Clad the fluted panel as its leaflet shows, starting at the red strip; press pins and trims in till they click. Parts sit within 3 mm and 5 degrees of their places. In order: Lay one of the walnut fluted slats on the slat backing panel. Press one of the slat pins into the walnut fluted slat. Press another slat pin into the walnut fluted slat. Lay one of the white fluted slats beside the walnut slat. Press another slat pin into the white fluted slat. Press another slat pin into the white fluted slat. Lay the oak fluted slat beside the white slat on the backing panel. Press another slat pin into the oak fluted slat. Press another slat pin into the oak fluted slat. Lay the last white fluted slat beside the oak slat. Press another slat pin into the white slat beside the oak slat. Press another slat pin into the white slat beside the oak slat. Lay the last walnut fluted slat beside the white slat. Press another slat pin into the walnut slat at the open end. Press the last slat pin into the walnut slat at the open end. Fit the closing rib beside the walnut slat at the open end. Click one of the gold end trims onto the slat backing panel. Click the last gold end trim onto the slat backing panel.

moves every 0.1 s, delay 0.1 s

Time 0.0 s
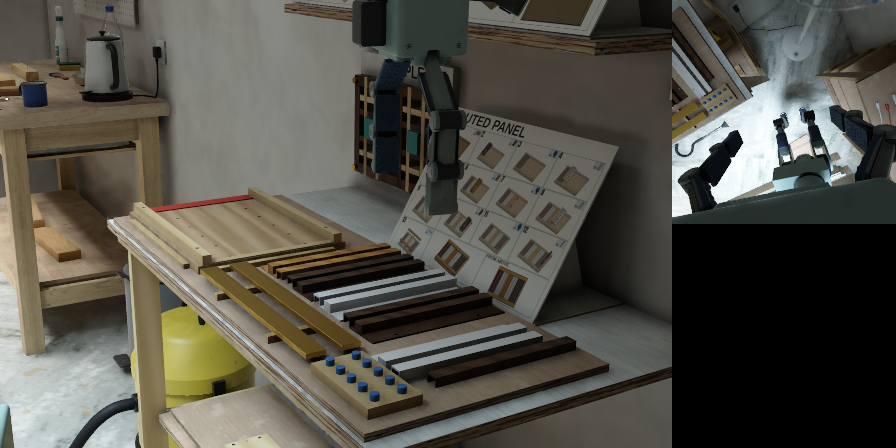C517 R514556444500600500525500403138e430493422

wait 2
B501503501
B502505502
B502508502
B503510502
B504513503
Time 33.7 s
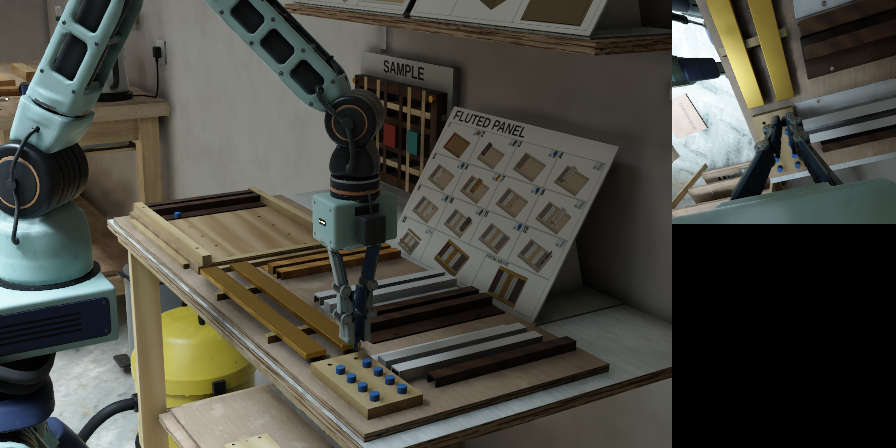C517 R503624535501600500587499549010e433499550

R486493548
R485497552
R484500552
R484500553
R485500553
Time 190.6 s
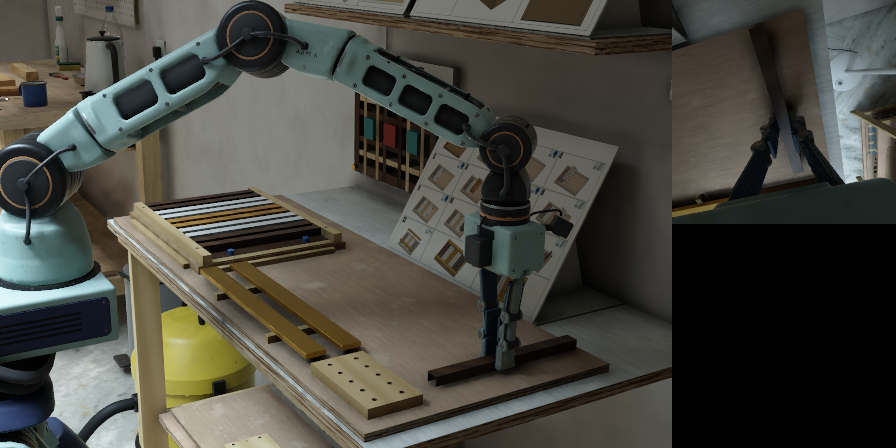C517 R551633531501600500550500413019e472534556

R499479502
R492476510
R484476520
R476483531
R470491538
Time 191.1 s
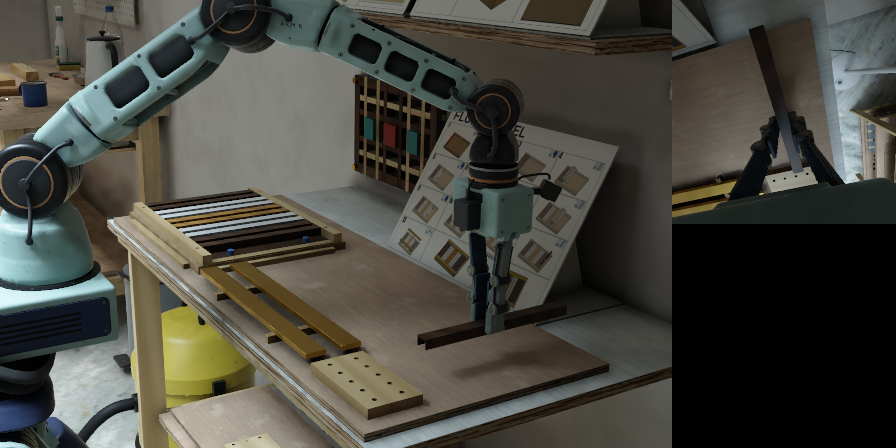C517 R545621539501600500550499413019e464523561

R468497541
R468499542501500500500
R468500542
R467499542
R467499542
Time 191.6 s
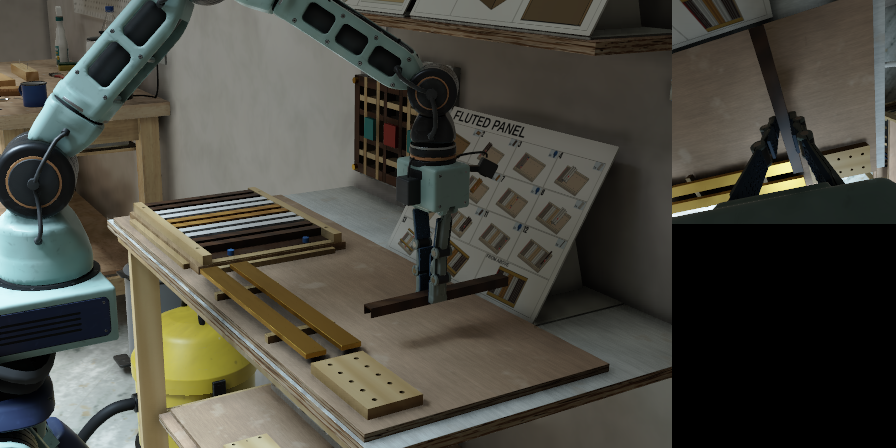C517 R528621562502600500550499413019e449509571

R468500542501500500500
R468500541
R468500541501500500500e475488514
R468500542
R468500542
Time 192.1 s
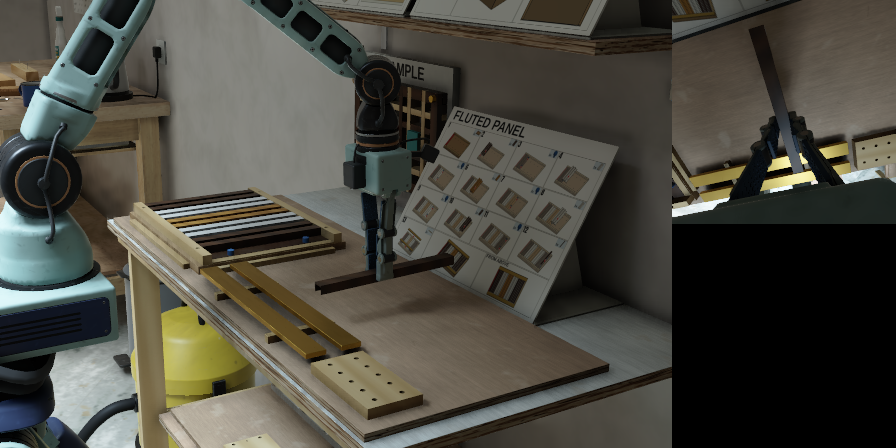C517 R512621582503600501550500413019e438503576

R468500542501500500500
R467500542
R467499542500500499500
R468499542
R467500542501500500500
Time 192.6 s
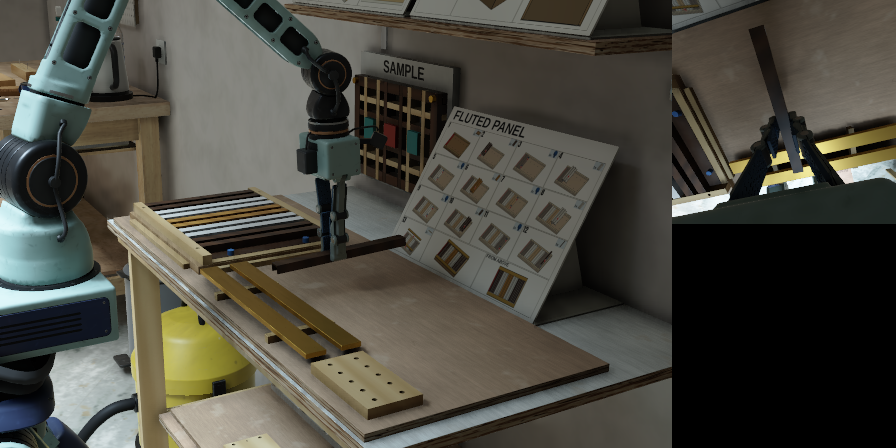C517 R493621607505600501550499413019e424498582

R468500542
R468500542501500500500
R467500543
R467501542501499500500
R469501540
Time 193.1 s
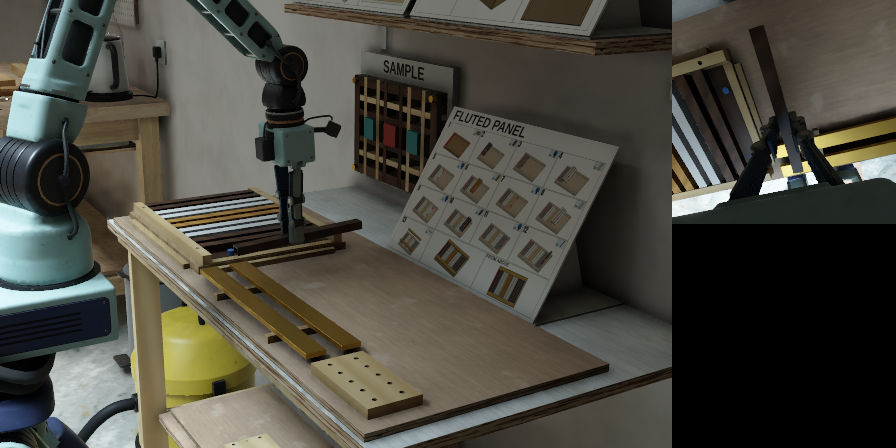C517 R477621628505600502550499413019e418497586

R473502535501500500500
R477503530
R485504520
R491504512
R496503505
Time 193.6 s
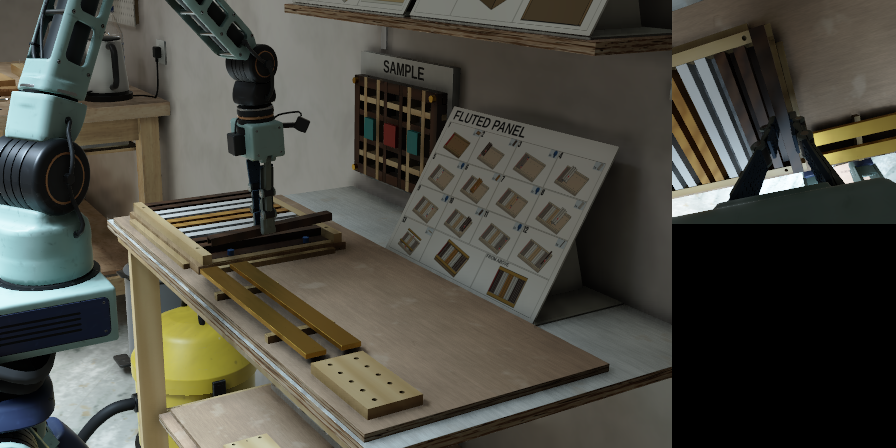C517 R465623644505600503550500413019e414498592

hold
hold
hold
hold
R500501500
hold
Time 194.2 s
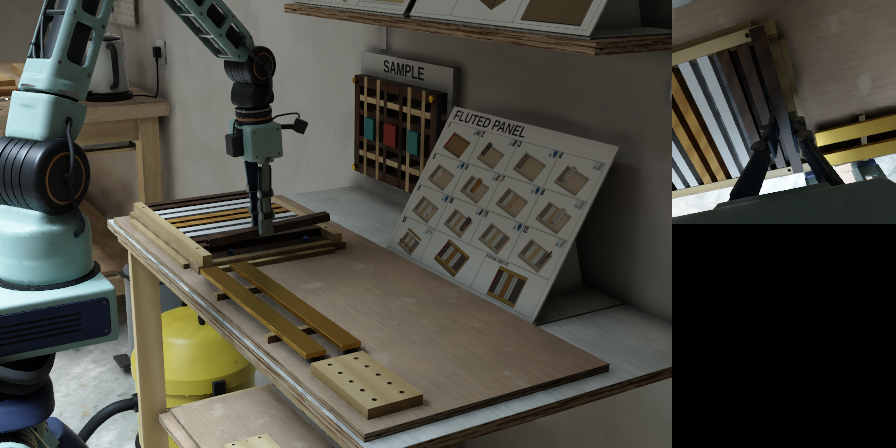C517 R464623644505600503550500413019e414498592

R500500500
hold
R500500500500500499500
R500500500
hold
hold
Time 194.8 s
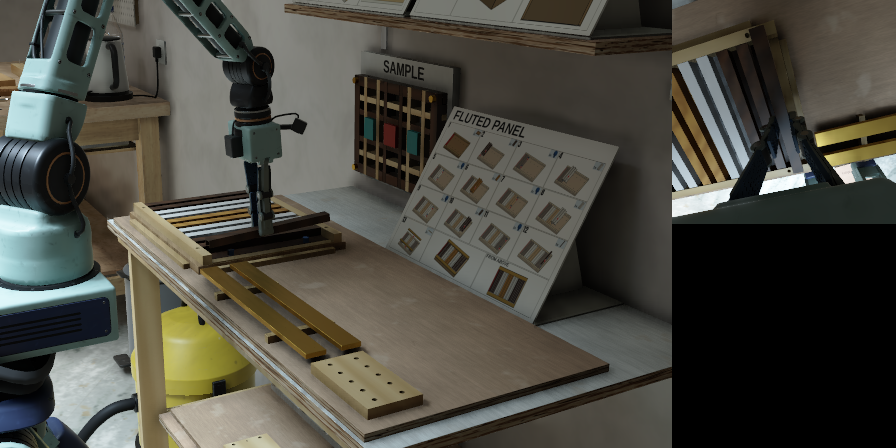C517 R464623644506600503550500413019e414498592

R500503500
R500506500499500500500
R500507500
R500506500
R499506499
R498505499
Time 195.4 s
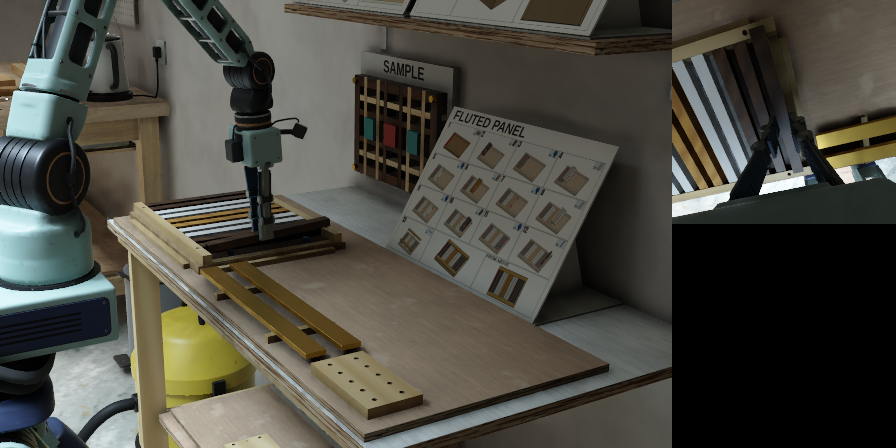C517 R464626644506600502550499413019e415499594

R499505499500500501500
R500506499499500502500
R500506500499500502500
R500506501499500502500
R501505500499500502500
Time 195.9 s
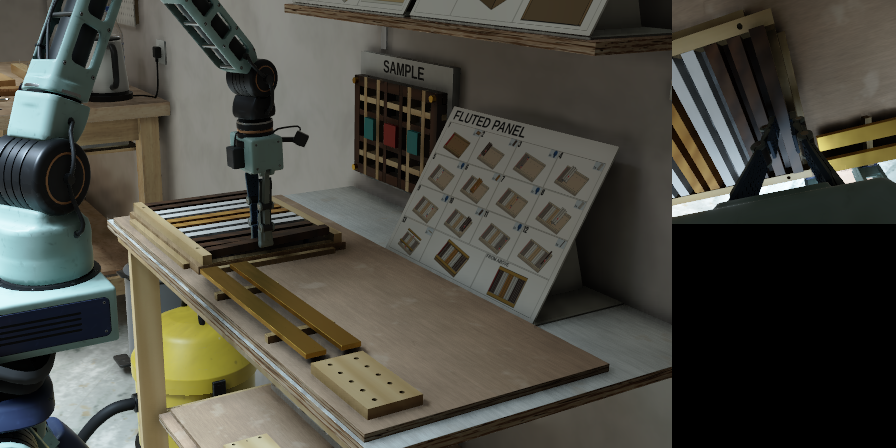C517 R464629644503600501550499413019e416501595

R501504500
R501503500500500500500
hold
hold
R500502500500500499510
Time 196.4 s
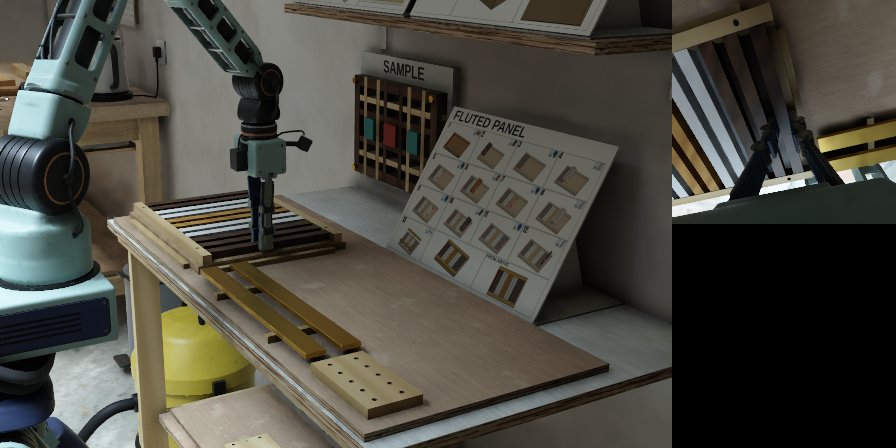C517 R464630644501600500550500413019e418502597

R500502500500500499504
hold
hold
R500498501
R500494501
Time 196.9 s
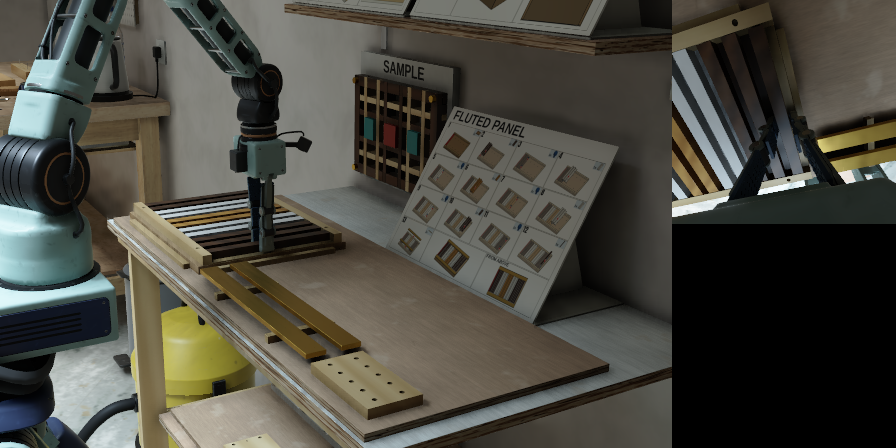C517 R464630644501600500550499413023e418502597

R500489501
R500485500
R502484493500498500519
R505485481500496500500
R507490474500492500500
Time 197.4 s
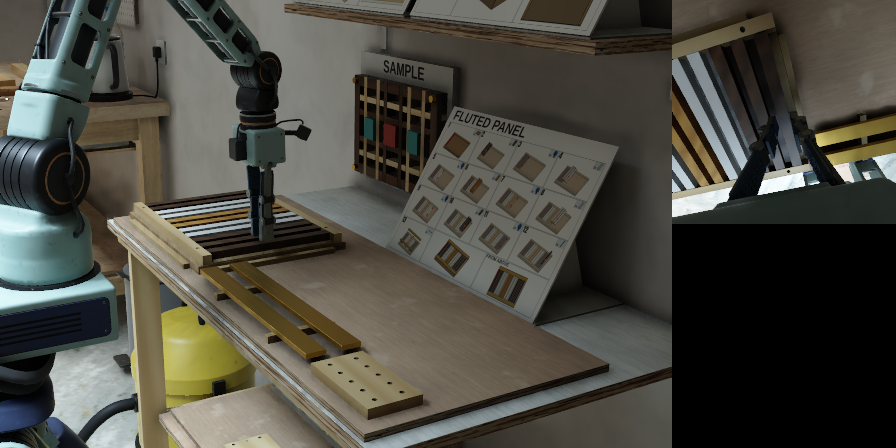C517 R465624643501600500551499414023e416500594

R507495474500487501500
R506498476500483501500
R506499477500481500500
R506499478500481500500
R506500479499482500500
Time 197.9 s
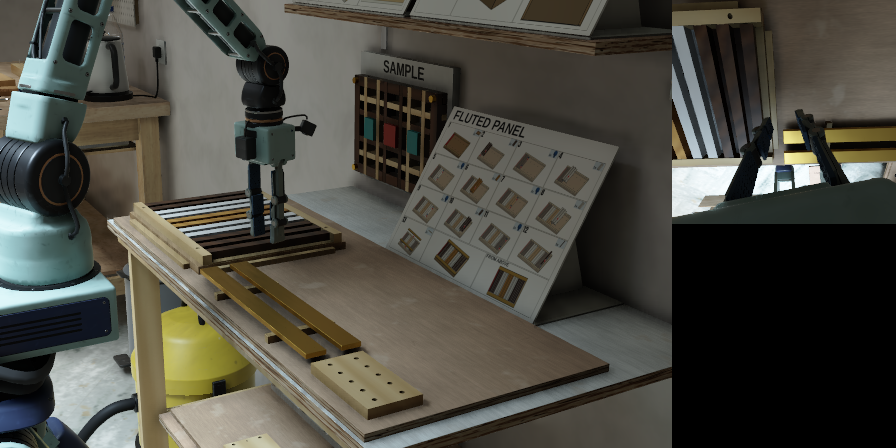C517 R468621628501600501573500432042e416496583

R506500478499482500500
R505500478499482500500
R505500478500481500500
R506500478500481500500
R506500479500482500500
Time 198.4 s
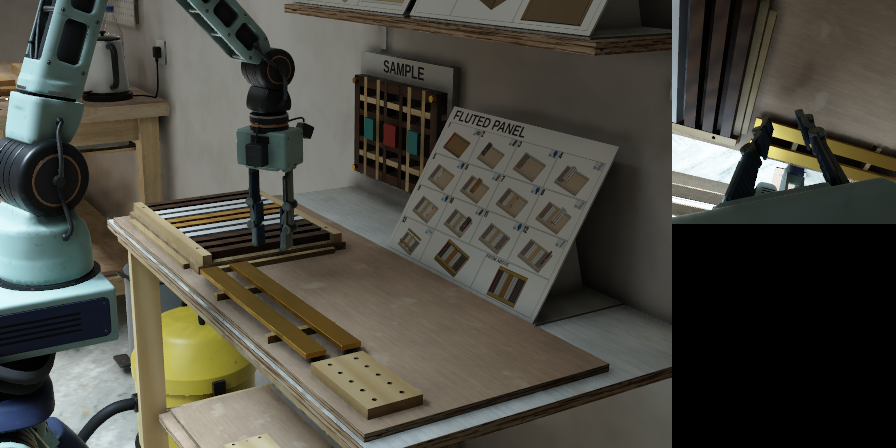C517 R471621617501600501592500461042e416494578

R506501479499481500500
R506500478499481500500
R506500478499481500500
R505500478500482500500
R505500478500482500500
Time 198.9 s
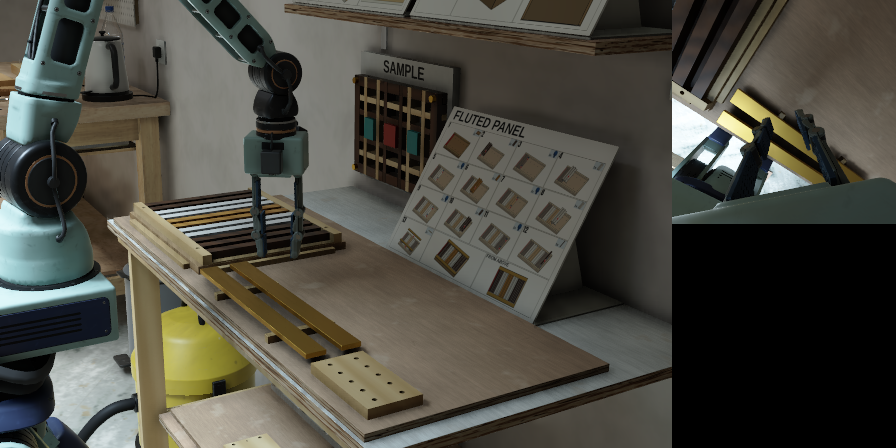C517 R474621605500600501600500496042e416494573

R506500478499482500500
R506501478499481500500
R506501478499481500500
R505501478500481500500
R506502477500482500500
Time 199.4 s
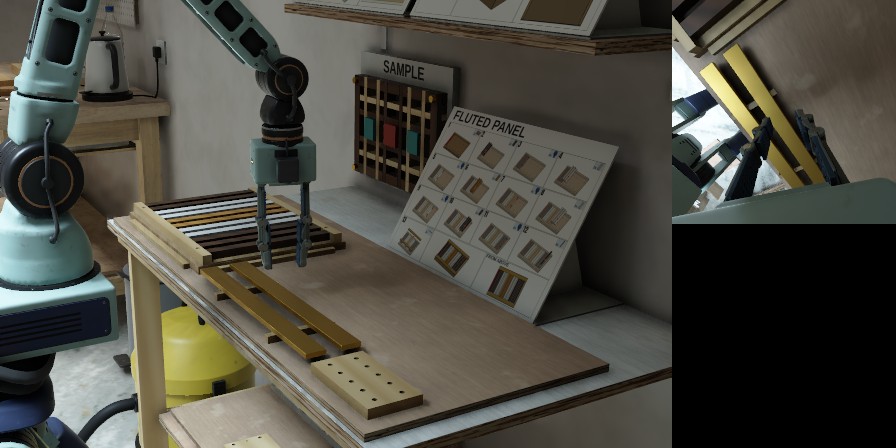C517 R477622594500600500596500527042e416493570

R507503475499484500500
R506505477499488500500
R504507484
R502506491
R501503497
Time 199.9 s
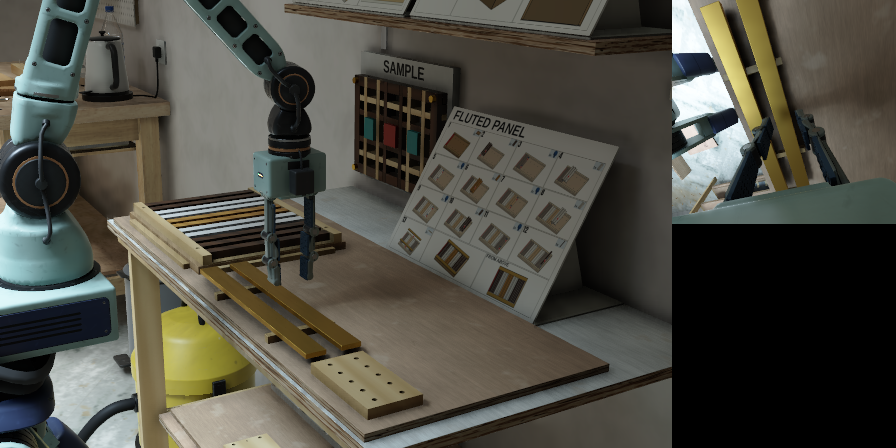C517 R480624582500600500587500549042e419494567

R500501500
R500501500500499500500
R500501500
R500500500500500500500
hold
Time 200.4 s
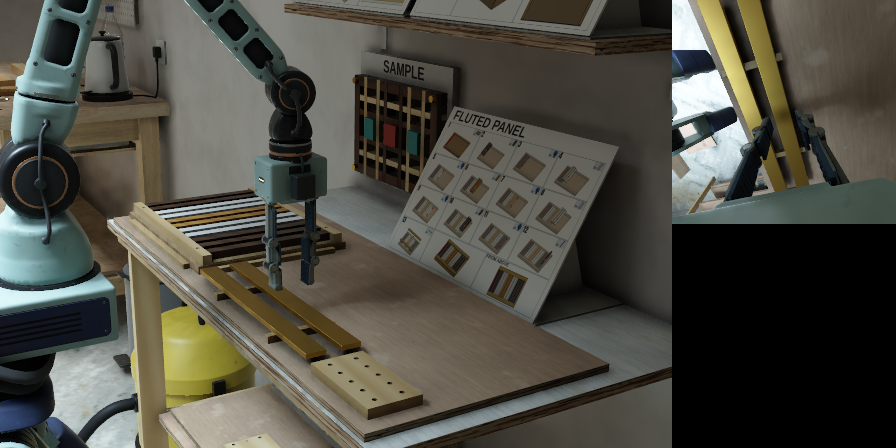C517 R480625582500600500587500550042e419494568

R500500500
hold
R499503501
R497507502
R497512502
R497514502
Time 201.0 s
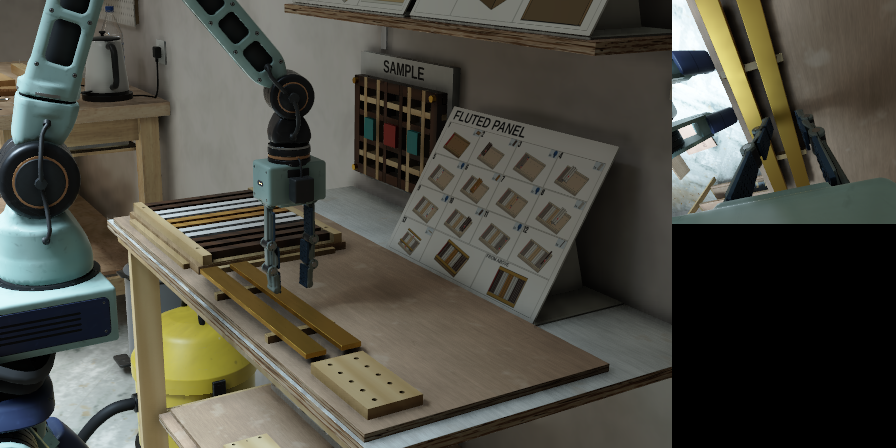C517 R479628583500600500587500550042e420494568

R498512501
R499509501
R500505500
hold
hold
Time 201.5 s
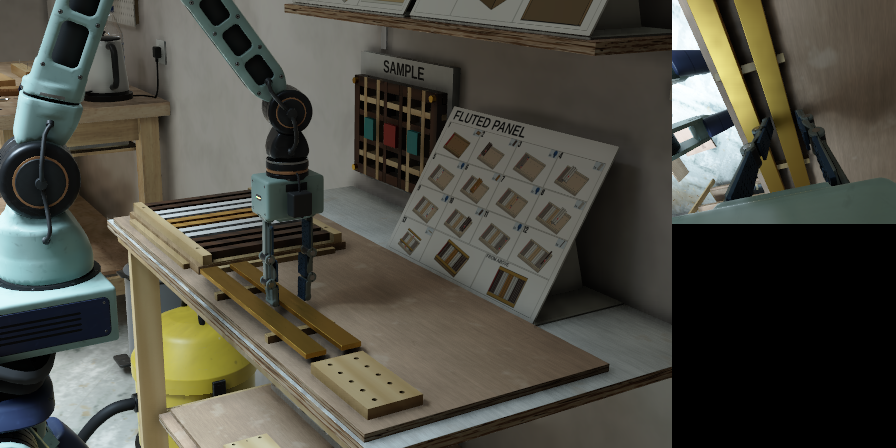C517 R479632583500600500587500550042e423495569

R500500500500500500476
R500500500
hold
hold
hold
hold
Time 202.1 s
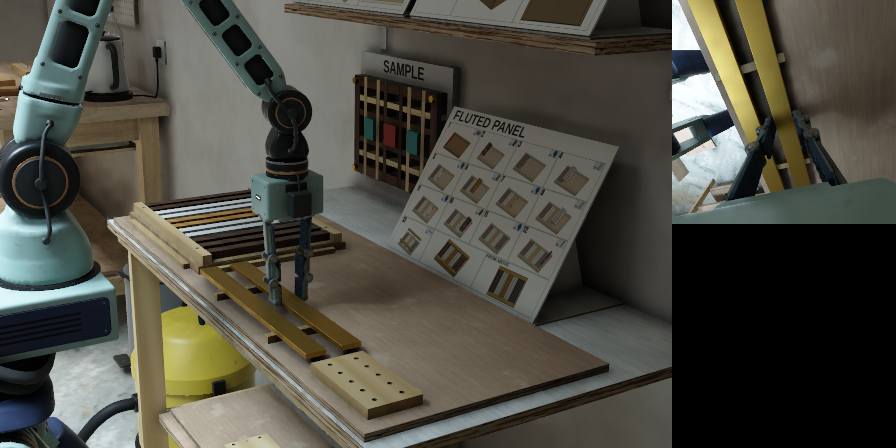C517 R479632583500600500587500550031e423495569

hold
hold
R500495500
R500490500
R500486500
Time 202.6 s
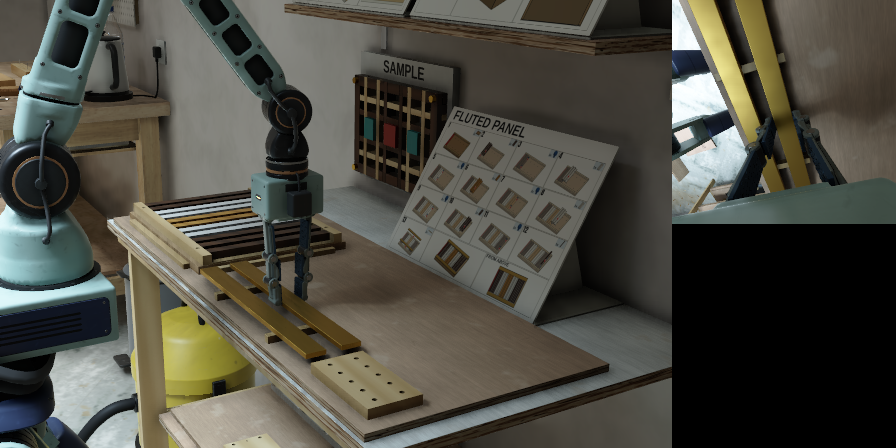C517 R479631583500600500587500550031e422495569

R500482502
R499477512
R498475525
R497482541
R497491551
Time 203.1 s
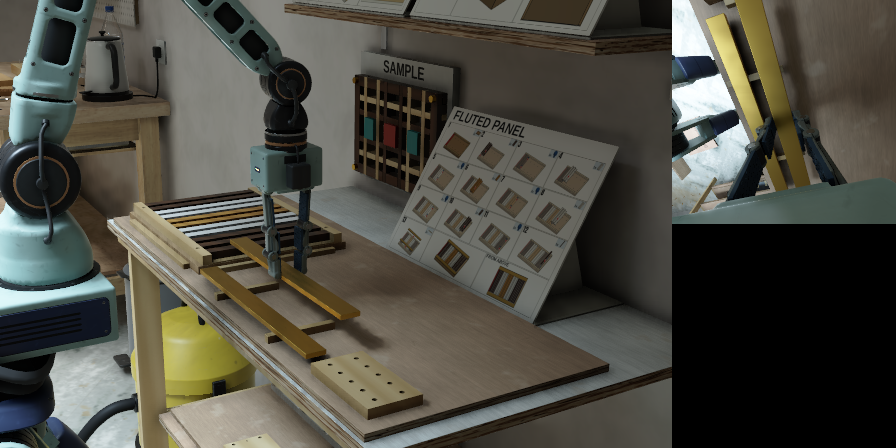C517 R478621588500600500587500549031e415493568

R496497556
R496500557e509506523
R496500557
R496500557
R496500557
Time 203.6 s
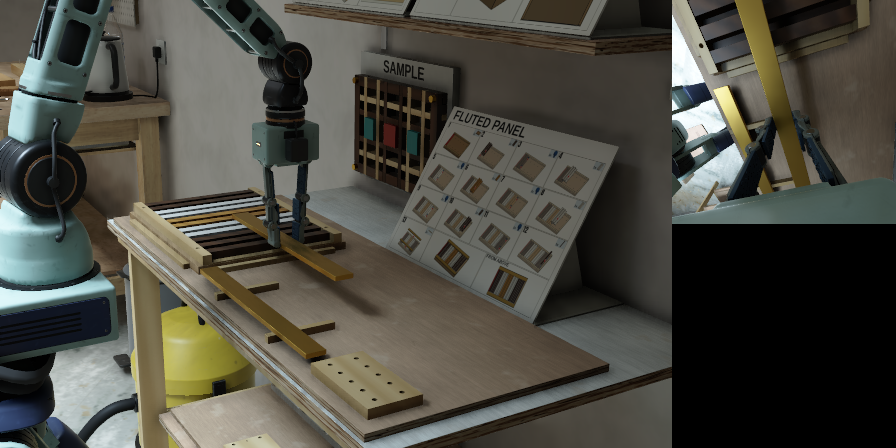C517 R476618620500600500587501549031e420496581

R496500556
R496500556
R496500556
R496500557
R497500557500500499500
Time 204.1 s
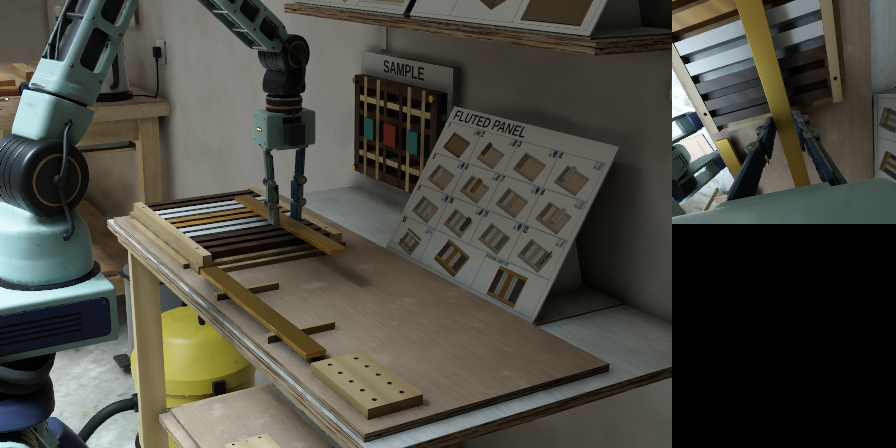C517 R475618648499600500587501549031e425502593

R497501555
R496501555
R496502551
R497504541
R498505528
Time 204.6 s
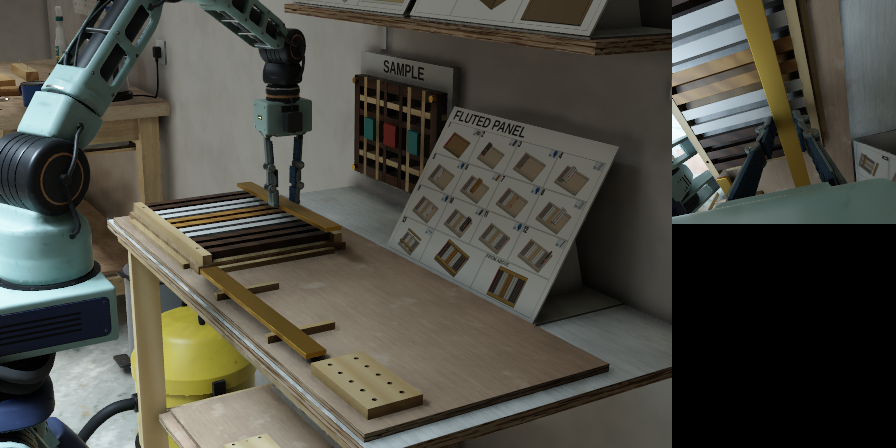C517 R473619680500600499587501549031e430517613

R499506515
R500504506
hold
hold
hold
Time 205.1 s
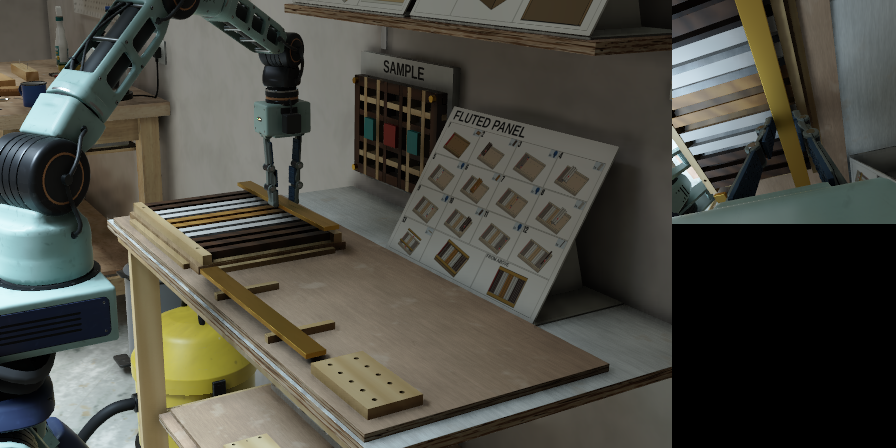C517 R472621686500600500587500549031e430520616

hold
hold
R500500500
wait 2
R501501505
R502501511
R504501520
R504502525
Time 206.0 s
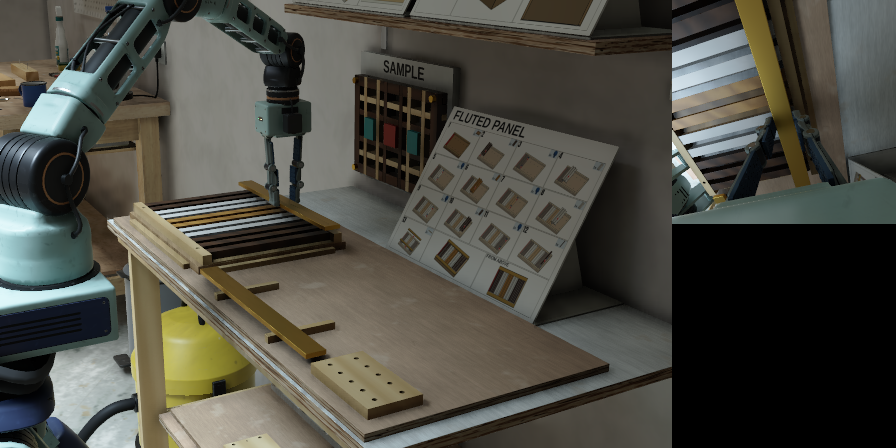C517 R473622689500600499587500549031e431524619

R504503523
R503502519501499500500
R502502512
R501503506
R501505502
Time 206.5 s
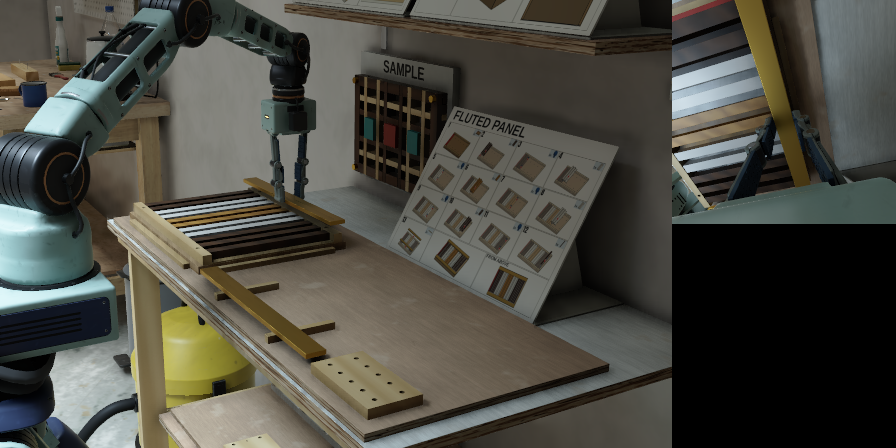C517 R475623699500600500587500550031e433533625

R500507500
hold
hold
hold
R500500500
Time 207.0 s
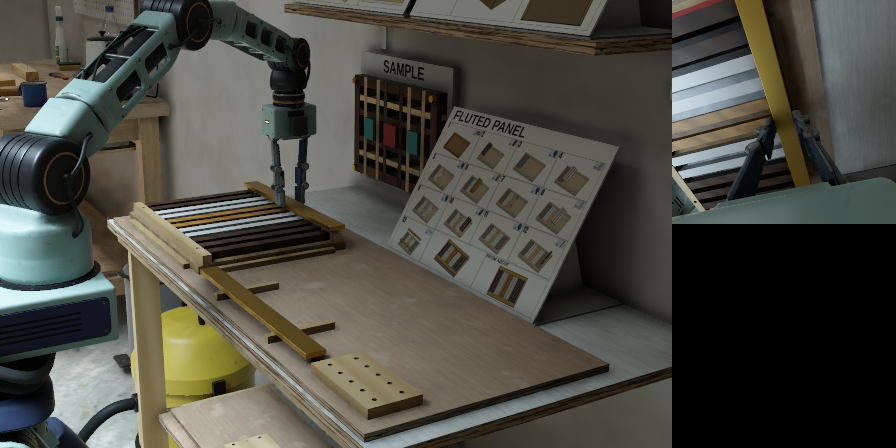C517 R475625699500600500587500550031e433533625

R500501500
R500505500
R500509500
R500512500
R500516500
R500517500
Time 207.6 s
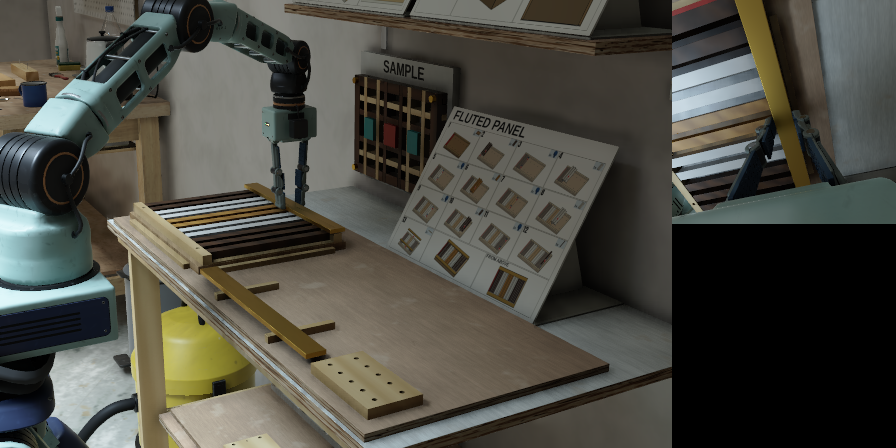C517 R475626699500600500587500550031e434534626

R500515500
R500510500
R500504500
R500500500
R500497500
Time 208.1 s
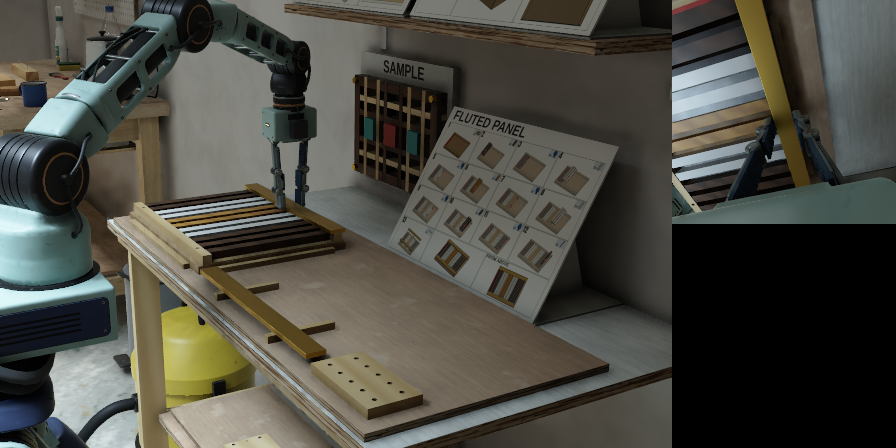C517 R475626699500600500587500550031e433534625

hold
hold
R500497500499500500511
hold
hold
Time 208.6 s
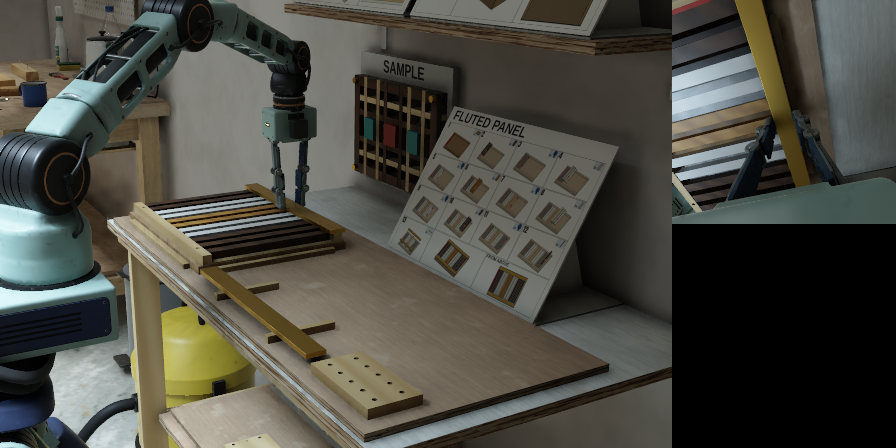C517 R475625699500600500587500550039e433533625

hold
R500497500
R499489499
R499485489
R498487470e492468479
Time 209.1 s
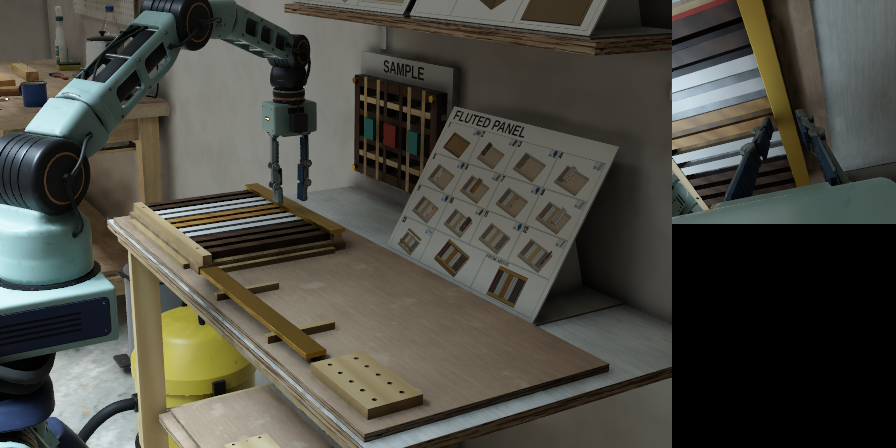C517 R475623699500600500587500550042e433533625

R498492454e490460470
R497496448
R497499446
R498499446500500501500
R497499447
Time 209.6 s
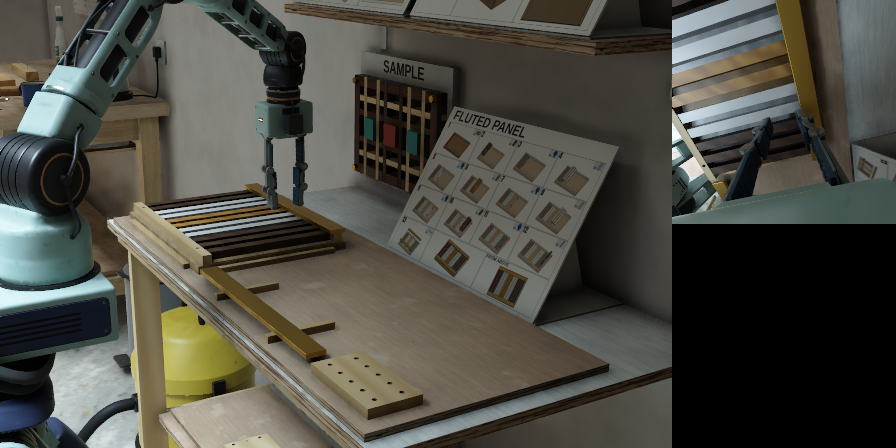C517 R473620671500600501587500550042e428511606

R497500446
R496500448
R497500448
R497500447
R497500446
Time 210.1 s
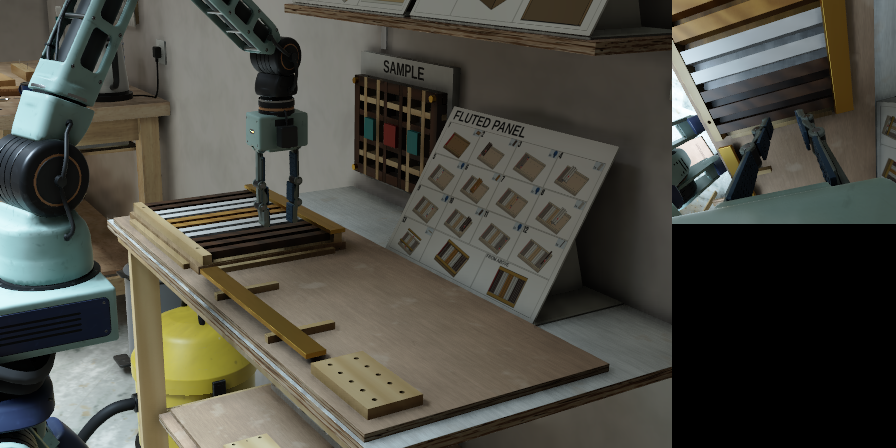C517 R471620642500600501587500550042e422500589

R497500447
R497500447500501500500
R497499447
R497499446
R497500447
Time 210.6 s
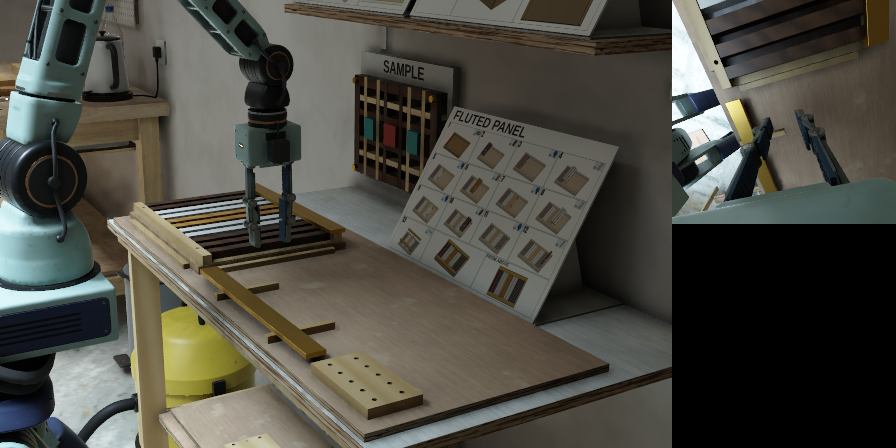C517 R469619613500600502587499549042e414493573

R497500447
R497501447
R497502447
R497504451
R498507459
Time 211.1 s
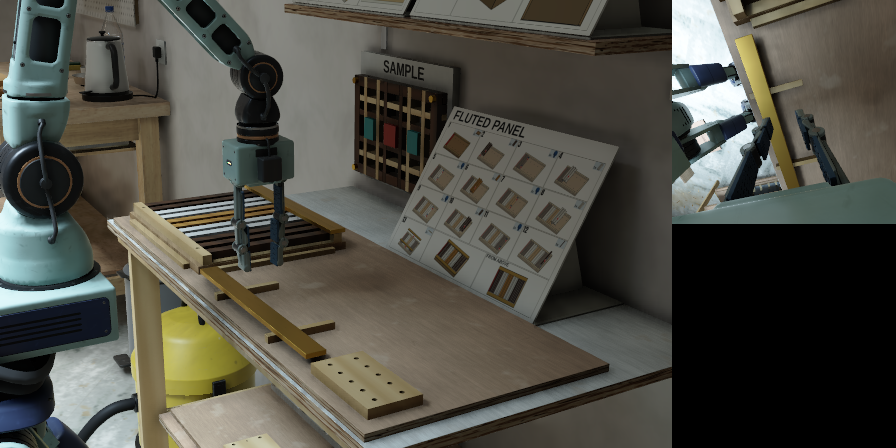C517 R467621585500600502587499549042e406491564

R499510470
R500510483
R500508493
R500504498
R500502500
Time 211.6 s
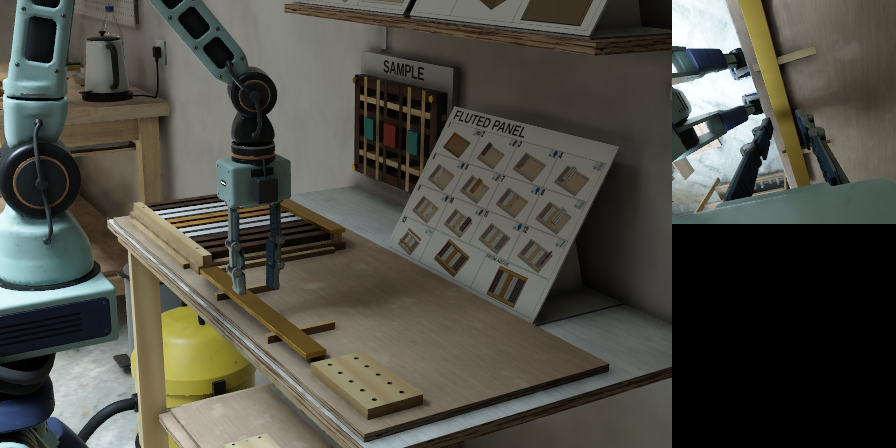C517 R467625576500600501587500549042e408491563

hold
hold
hold
R500505500
R500511501
R499514501
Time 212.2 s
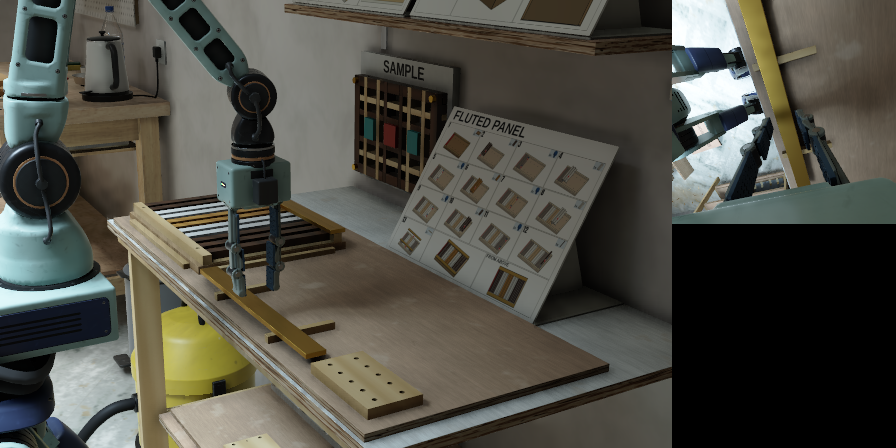C517 R467626576500600501587500549042e409491563

R499514501
R499511500
R500507500
hold
hold
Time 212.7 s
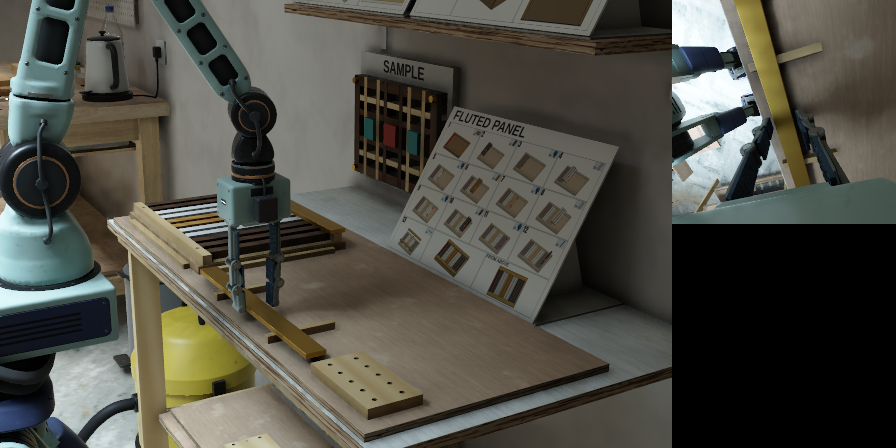C517 R467632576500600501587500549042e414492566

R500500500500500500476
hold
hold
hold
hold
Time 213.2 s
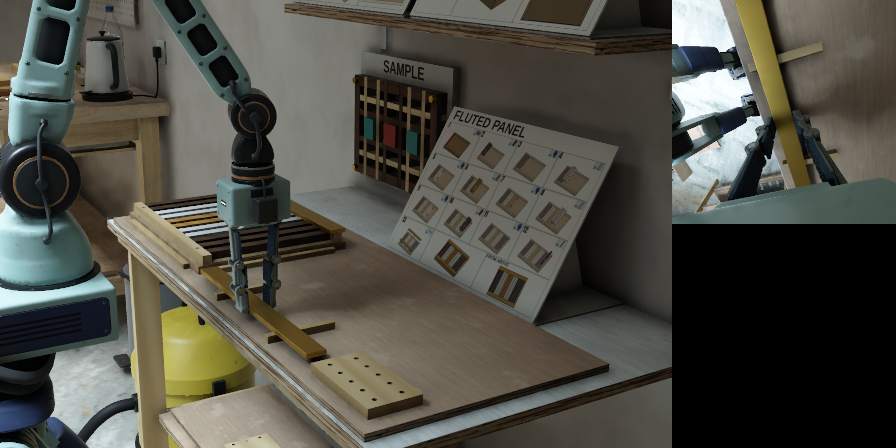C517 R467632576500600501587500549031e414492566

hold
hold
hold
R500495500
R500490500
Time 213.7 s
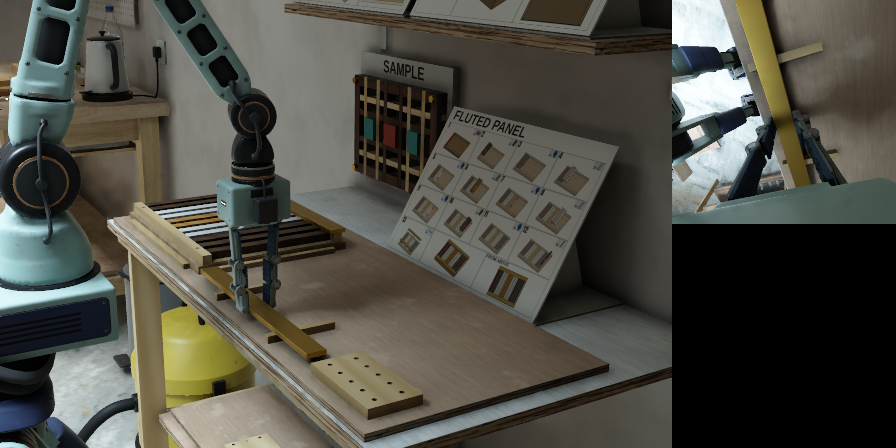C517 R466632576500600501587500549031e414492566

R500486500
R499482502
R495478511
R490476523
R485482537
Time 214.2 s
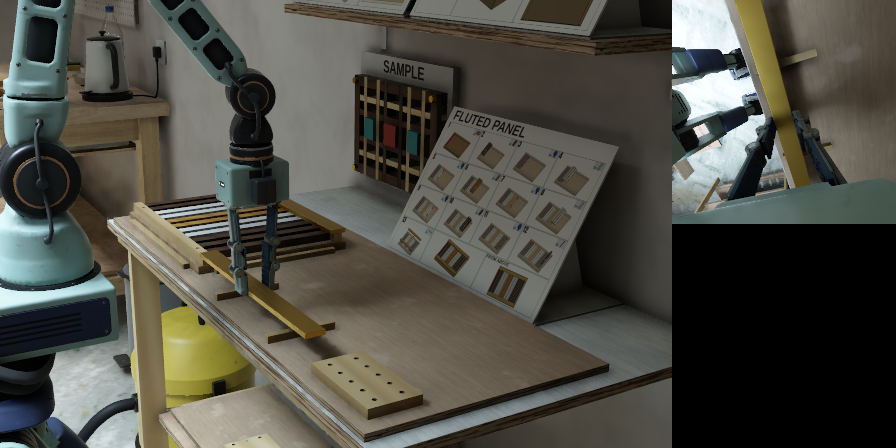C517 R466624578500600501587500549031e406491563

R481490546
R479497551
R477499552
R477501552
R478501552
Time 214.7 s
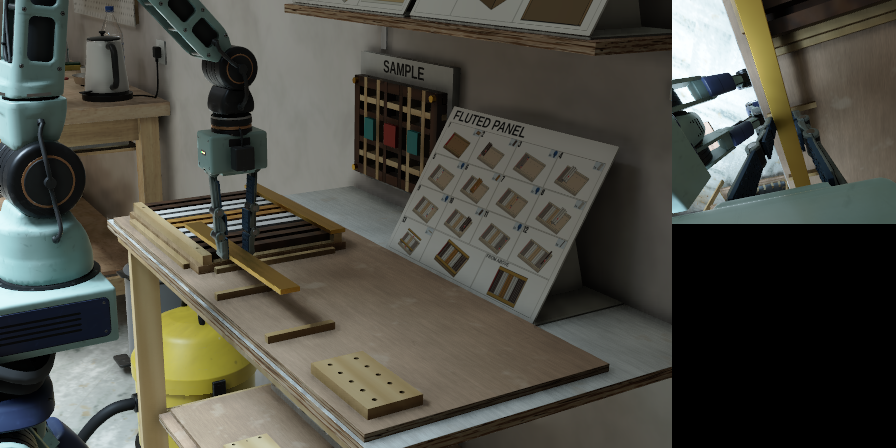C517 R455619605501600500587500549031e403490566

R478500552
R478500552
R478500552
R479501552
R478501552
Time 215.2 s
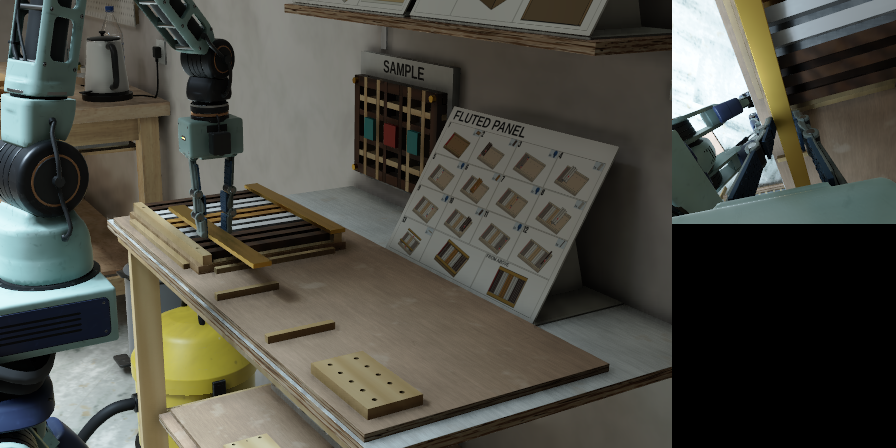C517 R443619633500600500587500549031e408493577

R478502551
R480503546e504509529
R484504538
R489505526
R495505514
